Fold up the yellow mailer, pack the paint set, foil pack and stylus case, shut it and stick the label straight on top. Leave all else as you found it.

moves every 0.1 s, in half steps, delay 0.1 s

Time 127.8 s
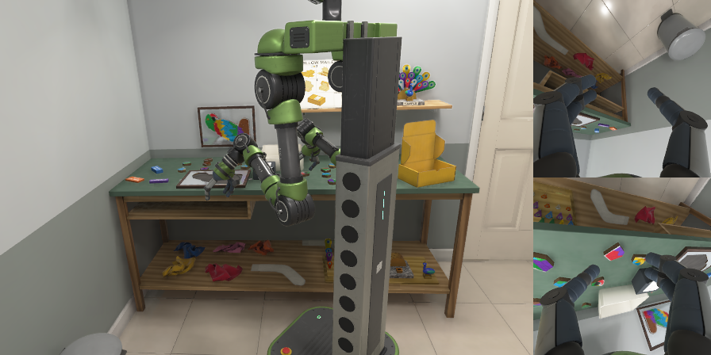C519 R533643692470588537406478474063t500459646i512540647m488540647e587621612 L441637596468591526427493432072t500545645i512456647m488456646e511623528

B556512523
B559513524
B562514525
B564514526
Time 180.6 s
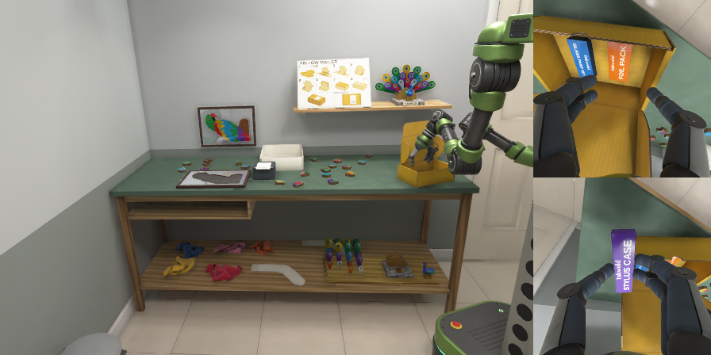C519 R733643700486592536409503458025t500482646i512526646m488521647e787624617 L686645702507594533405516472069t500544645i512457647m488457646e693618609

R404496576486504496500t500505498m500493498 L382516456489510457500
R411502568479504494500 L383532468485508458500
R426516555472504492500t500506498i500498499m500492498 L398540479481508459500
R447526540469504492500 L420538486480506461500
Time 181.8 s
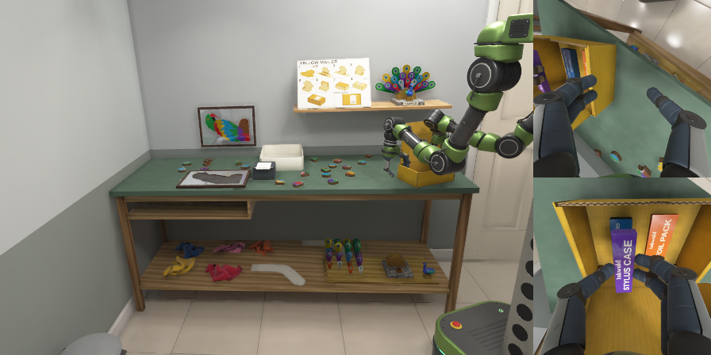C519 R711647717493599516408500461024t500482646i512525646m488521647e760612643 L659652693547587517417550474069t500544645i512457647m488457646e676617610

R502498499 L502498499
hold
R502498499
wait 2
R503524497 L499468524504500502500
R504550499 L499440551
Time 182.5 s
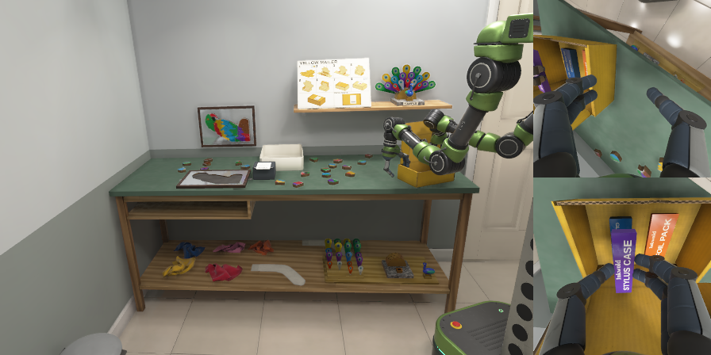C519 R711647717493598516408500461025t500481646i512525646m488521647e760612643 L659652693547587517417550474069t500544645i512457647m488457646e676617611

R506568498 L498438575
R504568499 L498460581497500500500
R503556497 L498482559
R502542499
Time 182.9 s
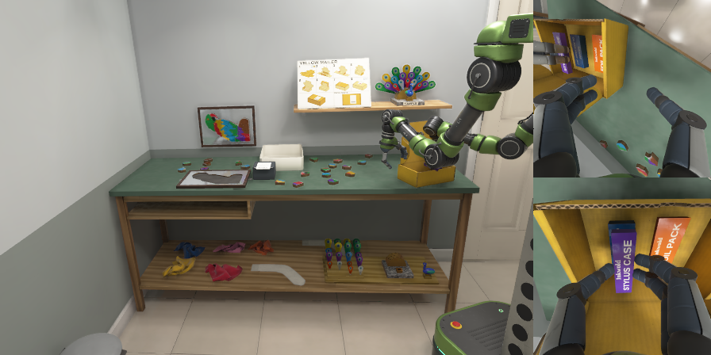C519 R712657717494599516408500461025t500481646i512525646m488521647e761613641 L658644704547587518417550475069t500544645i512457647m488457646e674612620

R502528499
R500518497 L502498499500500500500
R503510497
R502504499t500503499m500496499 L502498499
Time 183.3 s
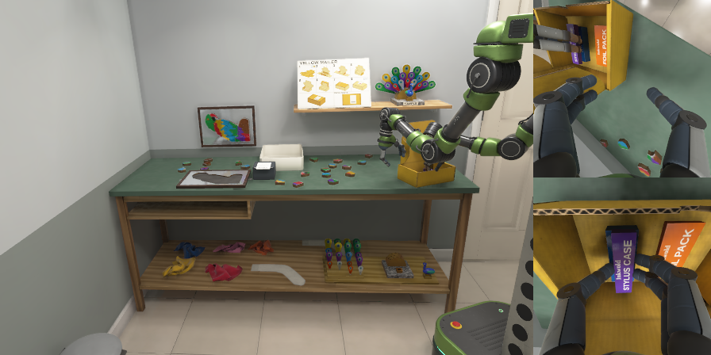C519 R712663717494599516408500461025t500481646i512525646m488521647e762614641 L658643708547587517417550474069t500544645i512457647m488457646e673609624

Rt500501500m500499500
Rt500499500i500501500m500501500
Rt500498500i500502500m500502500
Rt500496500i500504500m500503500
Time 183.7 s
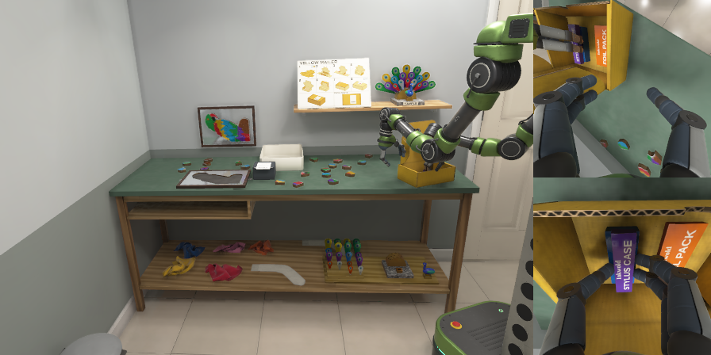C519 R712664717493598516408500461026t500481646i512525646m488522647e762614641 L658643708547587517417550474069t500544645i512457647m488457646e673609624

Rt500495500i500505500m500504500
Rt500493500i500502500m500503500
Ri500499501
Ri500496501
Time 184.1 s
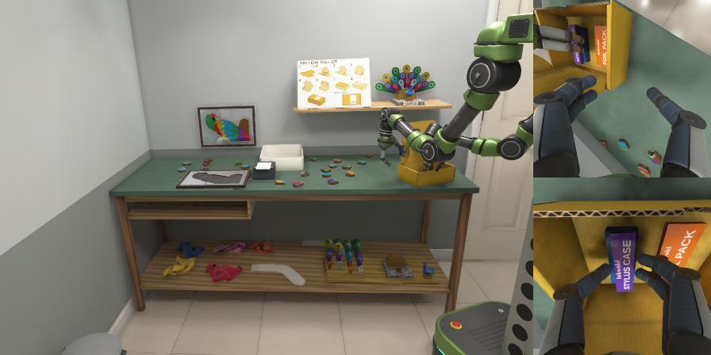C519 R712664717493598516408500461036t500474646i512530646m488526647e762614641 L658643708547587517417550474069t500544645i512457647m488457646e673609624

hold
Ri500498500
hold
R502496499
R502488499
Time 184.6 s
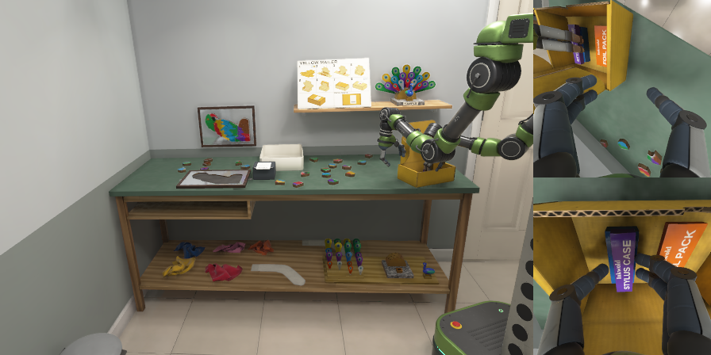C519 R712664717493598516408500461037t500472646i512526647m488526647e762614641 L657643708547587517417550474069t500544645i512457647m488457646e673609624

R502476499
R502454499
R506432498501502502500t500497500i500504500m500503500
R520414493509502511500t500488500i500512500m500512500
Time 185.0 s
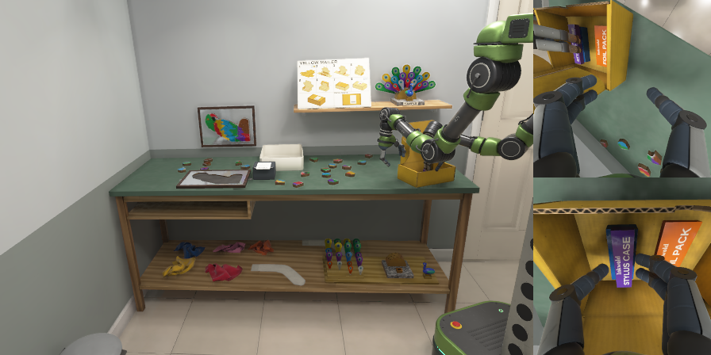C519 R712661717493598516408500461037t500472646i512526647m488526647e761613641 L657643708547587517417550474069t500544645i512457647m488457646e673609624

R539410488515500521500t500484500i500516500m500516500
R571428482516498531500
R598454483511496538500
R615486497502496540500
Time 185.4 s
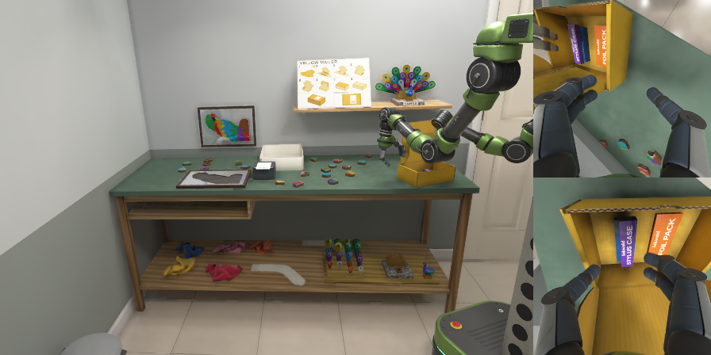C519 R717646715483596523408493461064t500458646i512540647m488540647e768617637 L657643708547587517417550474069t500544645i512457647m488457646e673609624

R615512512490496537500
R594528530479496531500
R566534541469496526500
R539532546464496520500
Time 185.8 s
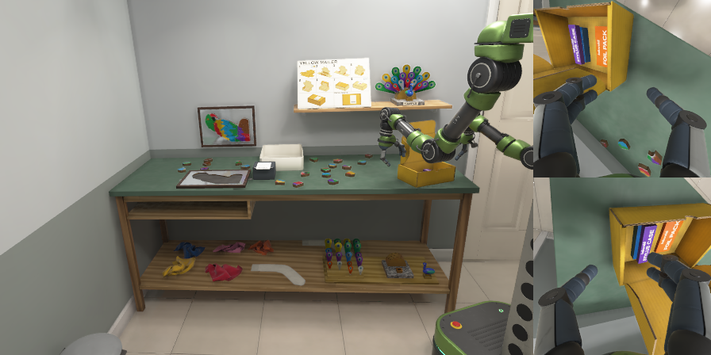C519 R735646717462591518413471460069t500456646i512542647m488543647e782622630 L658643708547587517417550474069t500544645i512457647m488457646e673609624

R520528546460496515500
R508524538460498508500
R500520528461500504500
R499512517474500501500
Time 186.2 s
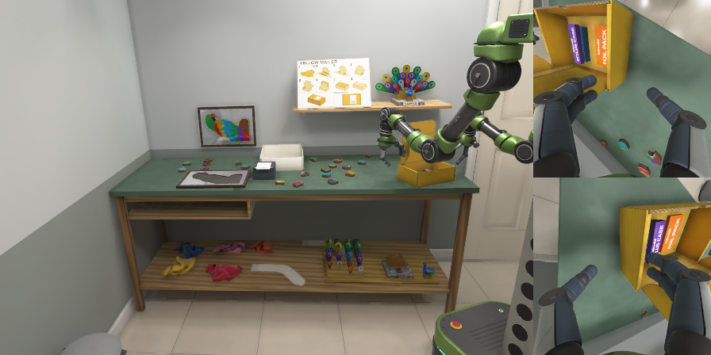C519 R740653725452588494418453468069t500456646i512542647m488543647e781617646 L658643708547587517417550474069t500544645i512457647m488457646e673609624

R498504507487500500500
hold
hold
hold
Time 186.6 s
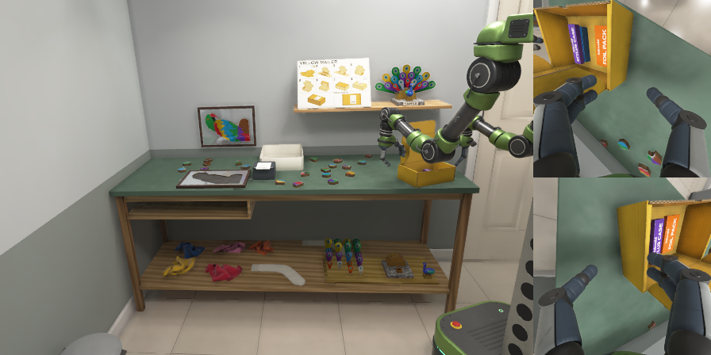C519 R740654726452586486418450473069t500456646i512542647m488543647e780615649 L658643708547587517417550474069t500544645i512457647m488457646e673609624

R502500499
hold
hold
hold
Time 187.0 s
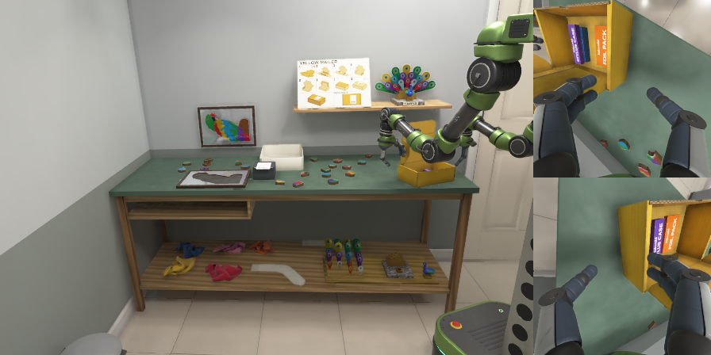C519 R740654726452587486418450473069t500456646i512542647m488543647e780615649 L658643708547587517417550474069t500544645i512457647m488457646e673609624

hold
R505476506 L506498500
R507454518 L510500502
R500442531 L514500504
R490448537 L515498503
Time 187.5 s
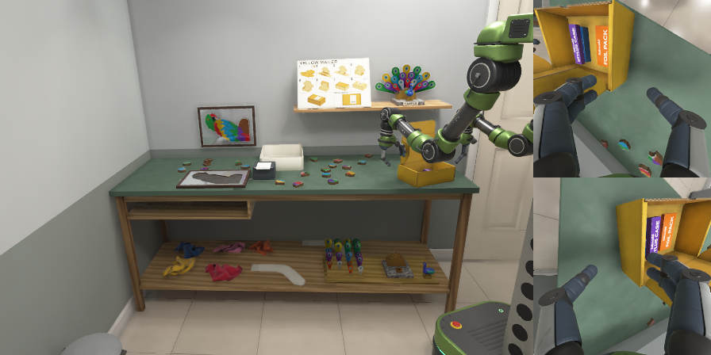C519 R740648729452587486418450472069t500456646i512542647m488543647e780613653 L659643709547587517417550474069t500544645i512457647m488457646e673609624

R480464532 L515498503
R474476519 L515498503
R474488504 L518498503
R478494495500500500500 L520498502
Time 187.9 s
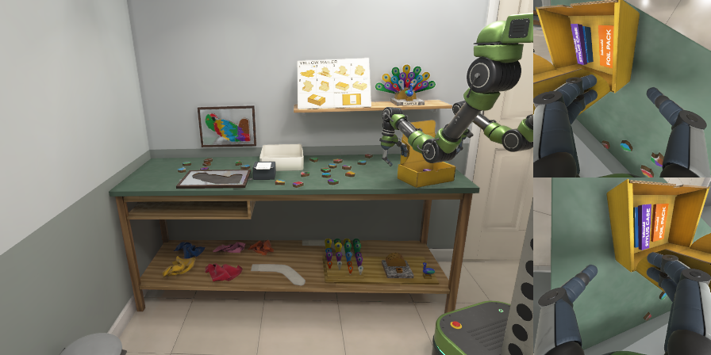C519 R737644734452587486418450472069t500456646i512542647m488543647e777610657 L661643710547587517417550474069t500544645i512457647m488457646e674609625

R478498490 L524498503
R475498489 L525498505
R474498491 L528498508
R476500494m500501499 L525498508
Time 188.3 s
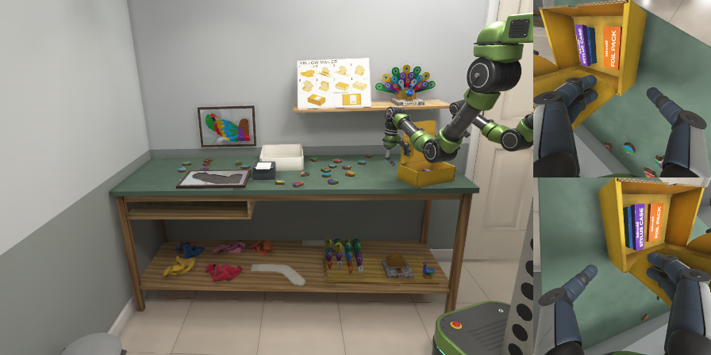C519 R733643732452587486418450473069t500456646i512542647m488542647e776610658 L665643711547587517417550474069t500544645i512457647m488458646e675609625

R482500494 L519498507
Rm500503500 Lm500498500
R502498499m500503500 L499500498
R513498500 L489500493
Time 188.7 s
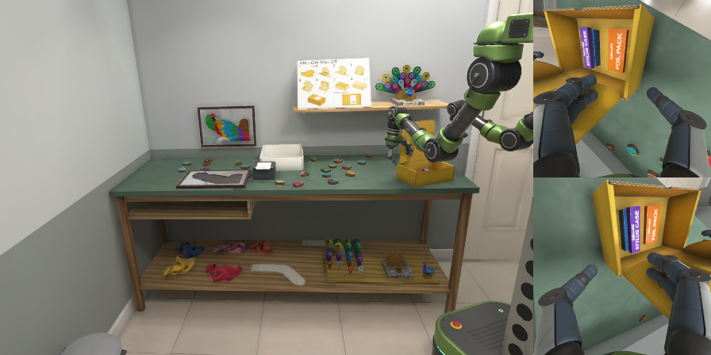C519 R730643732452587486418450473069t500456646i512542647m488542646e774610658 L668643712547587517417550474069t500544645i512457647m488458646e677609626

R520498502m500502500 L482500489m500498501
R525498502m500502500 L478498487
R525498505 L477498488
R525498505502498499500t500504500i500496500m500496500 L475498489
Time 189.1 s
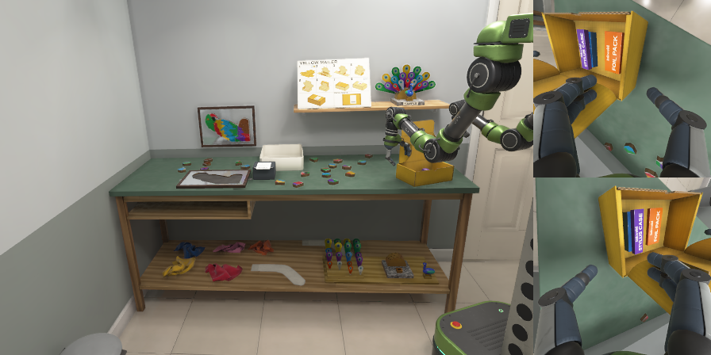C519 R733643732452587486418450472070t500456646i512542647m488544646e775610658 L665643710547587517417550474070t500544645i512457647m488456647e676609625

R527488498510490494500t500512500i500488500m500488500 L479504481m500501499
R529476491521482490500i500488500m500488500 L482510473
R525464484528476487500t500512500i500488500m500488500 L488520468
R520454480531472487500t500513500i500488500m500488500 L495528470
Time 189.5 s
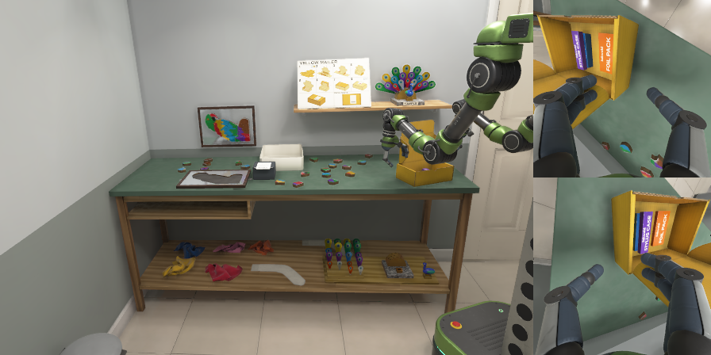C519 R738640732457590491419457461047t500468646i512531647m488532647e777612654 L661645707547587517417550474069t500544645i512457647m488457646e674611622

R513446478531470484500t500513500i500488500m500488500 L501534476
R510442478531470484500t500511500i500488500m500488500 L503536482
R503436479533470483500i500495500m500495500 L506532485
R497432481533470483500i500496500m500495500 L508526485
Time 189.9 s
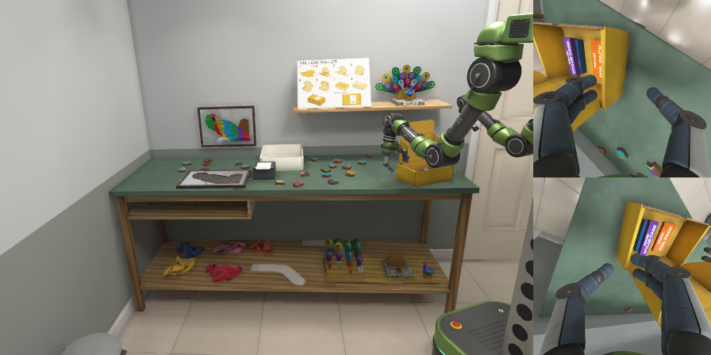C519 R741631729466594501424474440020t500481646i512518647m488520647e777615648 L661651703547587517417550474069t500544645i512457647m488457646e675613618

R489428481531470484500t500504498i500498499m500498499 L512518487
R482428481531470484500t500507497i500494498m500495498 L512510490
R472428482531470484500t500500499i500499500m500498500 L509506492
R463428487531470484500t500498501
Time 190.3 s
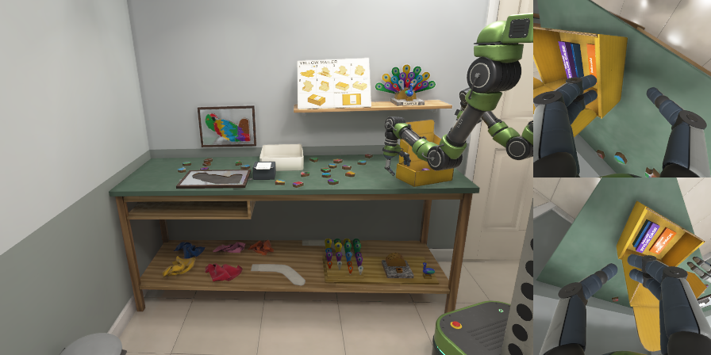C519 R739620727473596513434492426012t500486644i512515646m488516645e775616645 L663653702547587517417550474069t500544645i512457647m488457646e676614616

R454430489531470484500
R447432493531470484500
R438436495531470484500 L502498499
R432440497530470483500
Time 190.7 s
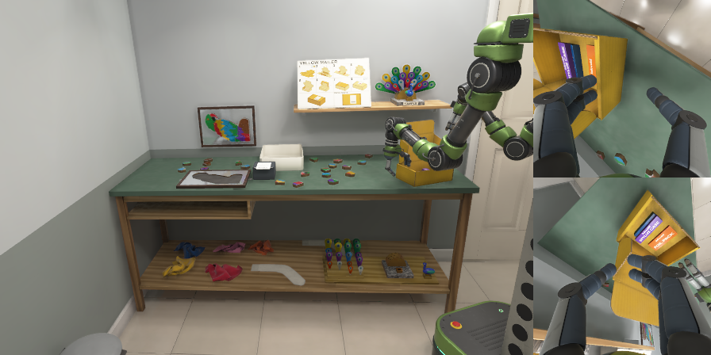C519 R730608726479594526449512415016t500483645i512516647m488516646e771615644 L663654701547587517417550474069t500544645i512457647m488457646e677615616

R425444501530470483500
R419448506531470484500
R414454507531470484500
R411460510531470484500
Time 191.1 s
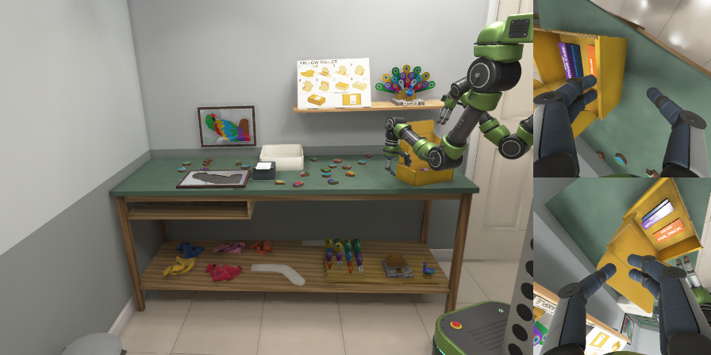C519 R715597727483589542469535412016t500483645i512516647m488516646e762613643 L663654701547587517417550474069t500544645i512457647m488457646e677615616

R410466511530468483500
R409472514530468483500
R412476517531468484500
R415482517531468484500
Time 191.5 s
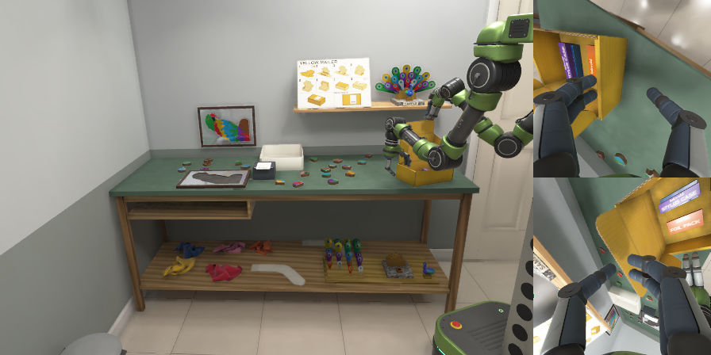C519 R699592730484583554491553416016t500483645i512516647m488516646e757611642 L663654701547587517417550474069t500544645i512457647m488457646e677615616

R422488516531468484500
R430492517530468483500
R442496515528470484500
R454498513525472486500
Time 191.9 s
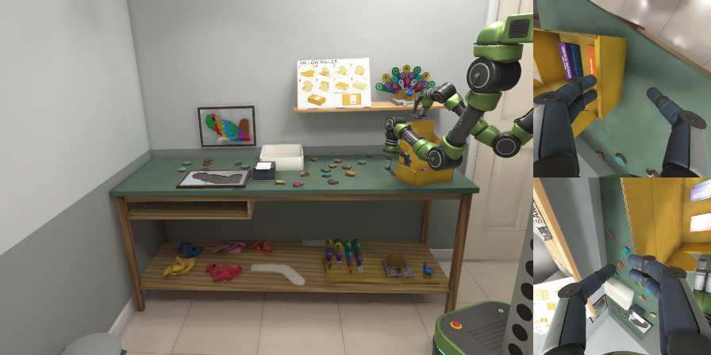C519 R687590733481575563510566425016t500483645i512516647m488516646e755610641 L663654701547587517417550474069t500544645i512457647m488457646e677615616

R472500508518480490500
hold
hold
R502498499
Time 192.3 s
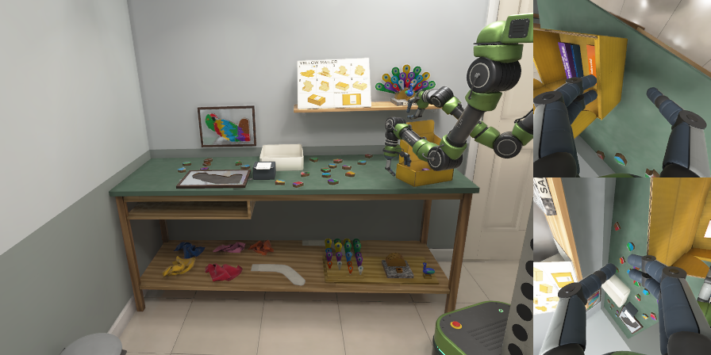C519 R682590734479570568521572434016t500483645i512516647m488516646e755611640 L663654701547587517417550474069t500544645i512457647m488457646e677615616

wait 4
R504496499 L504498499
hold
hold
hold
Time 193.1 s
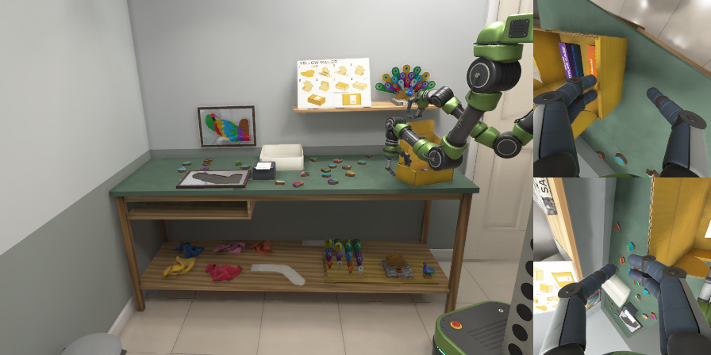C519 R682590735478570568522572434016t500483645i512516647m488516646e755611640 L663654702547587517417550474069t500544645i512457647m488457646e677615616

R501504504 L502508512500502500500
R499510511501502502500 L501516523500504500500
R499518514 L501520523
R499522511500502500500 L502520512
R501524504 L501516502
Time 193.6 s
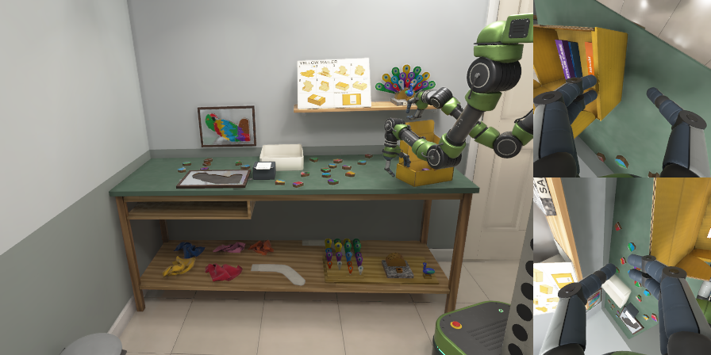C519 R682592736479569569521572434016t500483645i512516647m488516646e755611641 L663656704547587516417550475069t500544645i512457647m488457646e676613618

R503522497 L502514499
R507516486
R511510475 L503510497
R513508468 Li500503501m500503501
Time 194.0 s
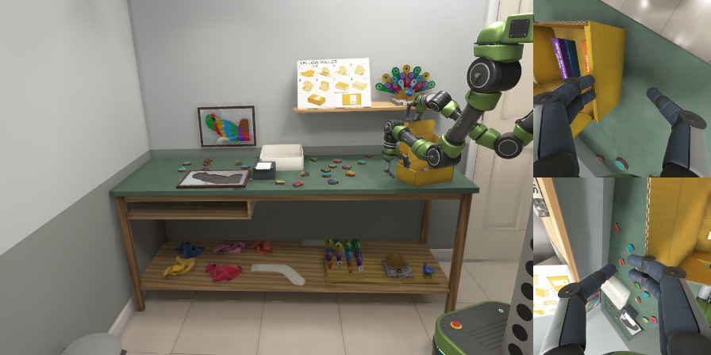C519 R682595736479569569521572434014t500483645i512515646m488515646e757612639 L663658705548586517417551476072t500544645i512454646m488455646e676613618

R513510466m500502501 Li500504501
R513512466i500503501m500503501 Li500505501m500504501
R511516464i500504501 Lm500505501
R513518466i500506502m500505502 Li500506501
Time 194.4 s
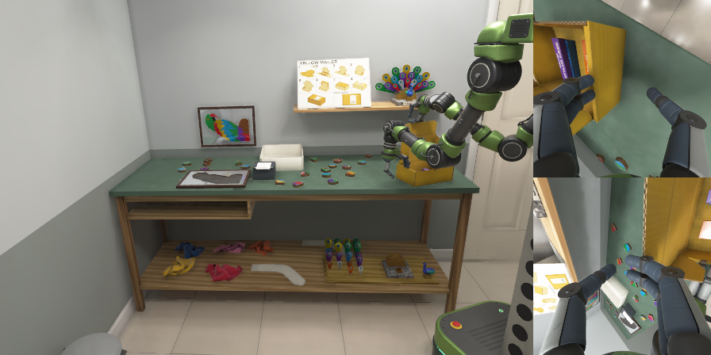C519 R684596730479569569520572434012t500483645i512512645m488512645e759614635 L663658705548586517417551476072t500544645i512454646m488455646e676613618

R513520466m500506502 Li500506501m500505501
R513522466i500508503m500508503 Li500506501m500505501
R511524467i500510503m500509503 Li500507500m500506500
R511530470i500511503m500511503 Lm500506500
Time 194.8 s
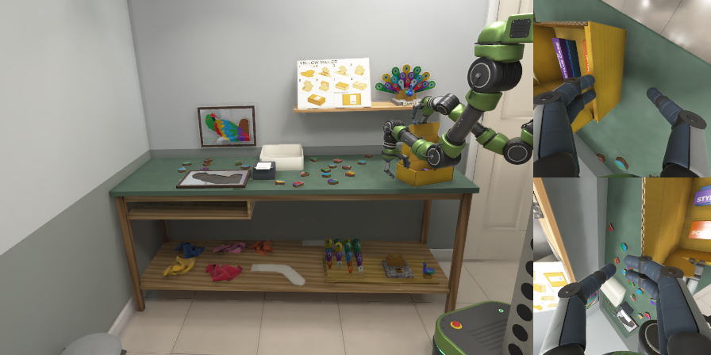C519 R685597724479569569520572434011t500483645i512511645m488511645e762616632 L663658705548586517418551476072t500544645i512455647m488455647e676613618

R511534473i500512503m500512503 Li500507500
R511540475i500513504m500513504 L502510499
R509546479i500514504m500514504
R507548484i500514504m500513504 Li500507501m500505500
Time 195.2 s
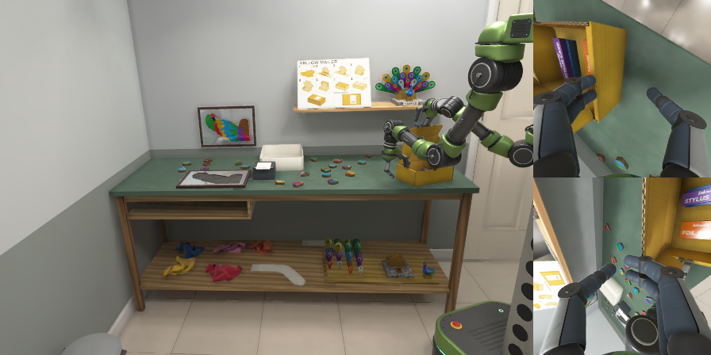C519 R687600718479569569520572434012t500483645i512512645m488512645e765618629 L663658705548586517418551476070t500544645i512456646m488457647e676613619

R506542485t500496500i500514502m500513502
R507542484493500498500t500495500i500512500m500512500 Lm500506500
R506542485486500496500i500508500m500508500
R509540482478500493500t500493500i500510499m500510499
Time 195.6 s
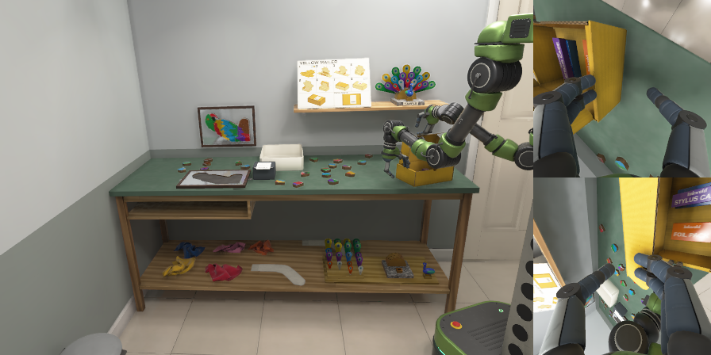C519 R688607716479570568521571433029t500480645i512527649m488526649e769620626 L663658705549586517418551476071t500544645i512456647m488456646e676613618

R507538478471500491500i500507499m500507499 Li500508500
R509538477465500490500t500492500i500511498m500510498
R507538478461500488500t500494500
R507540481458500488500t500493500i500509499m500509499 Lm500506501
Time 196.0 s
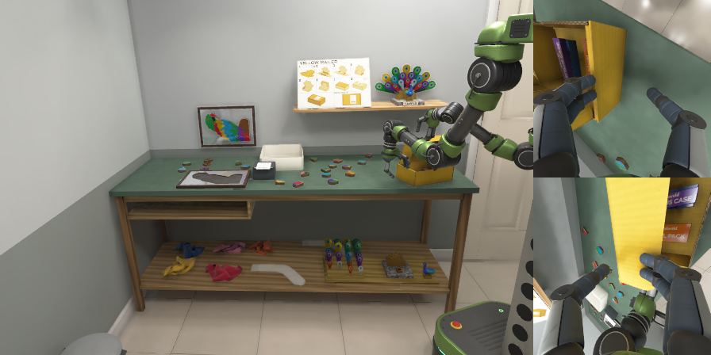C519 R690615711483583554524556421045t500472646i512534646m488534646e767619627 L663658705549586517418551476070t500544645i512456646m488457646e676613618

R506540482457500487500t500494500i500508500m500508500 Li500508501
R506540482460500487500i500505500m500505500
R506542482461500488500t500497500
R506542485468500490500i500500501m500500501 Li500509500
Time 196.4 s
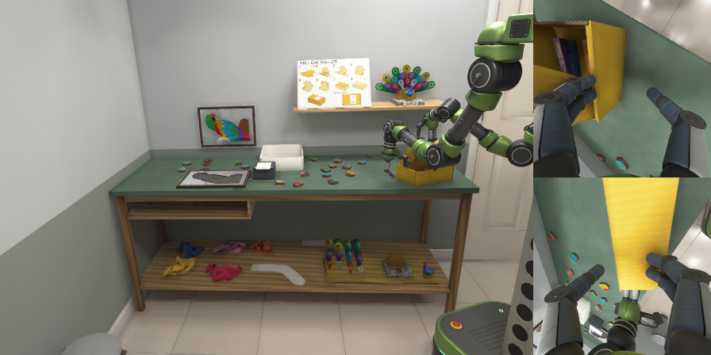C519 R691622708491594532528533410059t500465646i512542646m488542646e763617632 L663658705549586517418551476070t500544645i512456647m488457647e676613618

R507544486475500492500i500499501m500498501
R506542485492500496500i500496501m500496501 Lm500507500
R507544484510500502500t500501500i500495500m500495500
R506546485522500507500i500495500m500495500
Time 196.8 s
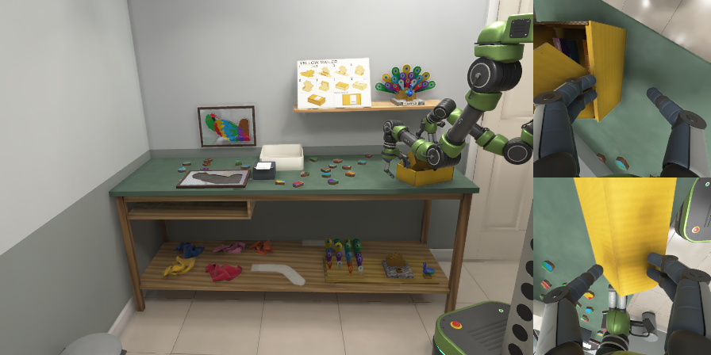C519 R692629705494598519528520406060t500464646i512541647m488541647e763617632 L663658705549586517418552476070t500544645i512456647m488457647e676613618

R504548489530500511500t500502500i500495500m500495500 Li500509500
R502548496536500511500t500502500i500495500m500495500
R500546500536500511500i500495500m500495500
R500534503528498508500t500504499i500497500m500497500
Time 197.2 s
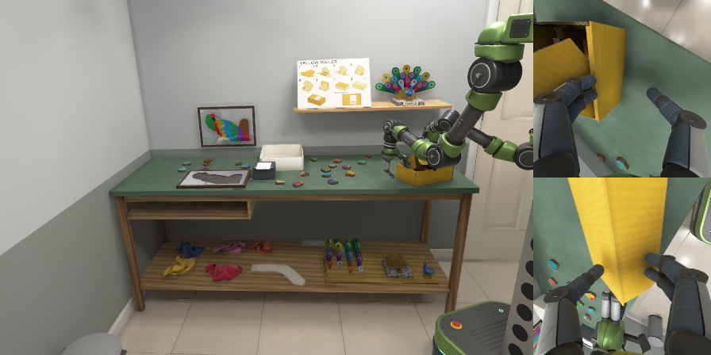C519 R692636703490594533527534410056t500466646i512539647m488539646e770620625 L663658705549586517418551476070t500544645i512457647m488457647e676613618

Rt500505499i500497500m500497500
hold
hold
Lm500506499
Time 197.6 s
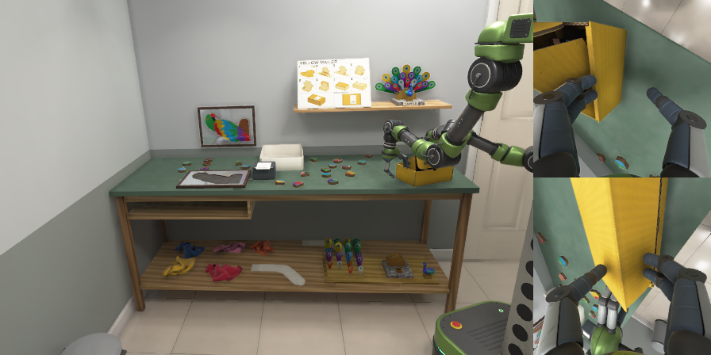C519 R692640703487589543526545415049t500470645i512537646m488537646e775622622 L663658705549586517418551476070t500544645i512457647m488457647e676613619

hold
R500500503
R499504508503496500500 Lm500505500
R499508508
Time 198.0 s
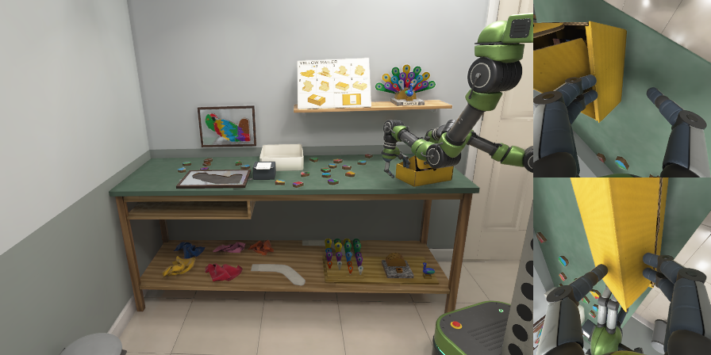C519 R692640704487589543526545415048t500471645i512536646m488537646e775622622 L663658705549586517418551476069t500544645i512457647m488458646e676613619

R499512508500496500500
R500518503m500498500
R502524499503500503500t500498500i500498500
R504530492501500502500t500494501 Lm500504500
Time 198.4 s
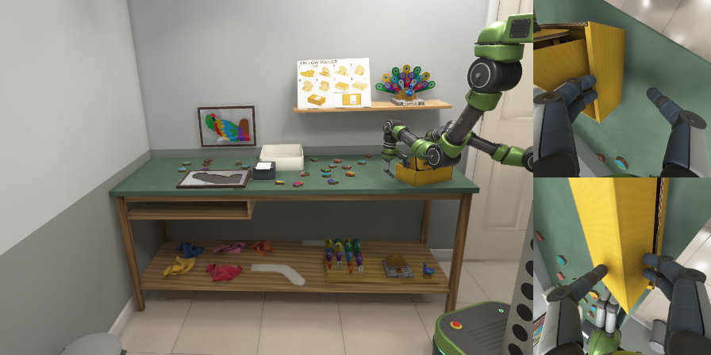C519 R692642705486589542528545415048t500471645i512536646m488536646e775622622 L663658705549586517418551476069t500544645i512457647m488458646e676613619

R504528486494500500500t500493501
R506522482489500496500t500493501i500500501m500500501
R507514478485500494500t500495500 Li500509499
R508512475481500493500t500497500i500501500 Lm500504501
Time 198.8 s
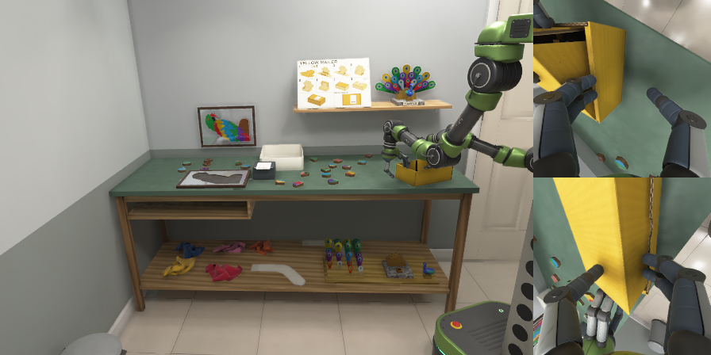C519 R693647702487591539528541413055t500463646i512535647m488536647e777623621 L663658705549586517418551476069t500544645i512457647m488457646e676613619

R507510478474500491500t500499500
R507510484467500489500 L503502495498498504500i500509500
R504508489461500488500t500503500 L500490494498496504500
R502512493461500488500t500505500 L498482494501488502500t500492500i500503501m500501500
